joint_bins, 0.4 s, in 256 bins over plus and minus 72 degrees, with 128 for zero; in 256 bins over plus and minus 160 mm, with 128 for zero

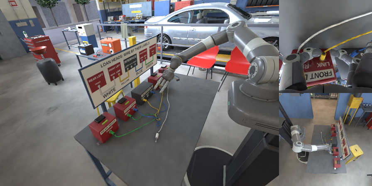R joints 75 75 60 100 -82 40 -86, 630 -239 38, 38 19 -91, -2 98 19, 24, tips 0 -24 157, 30 124 158, 0 24 160, -30 124 157. Torso joints 866. Base. Camera 287 685 679, 44 -69 -58, -87 -49 -8

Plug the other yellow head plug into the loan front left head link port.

130 125 129 131 129 129 128 49 128 127 128 128 128 128 128 128 128 128 128 128 128 128 128 128
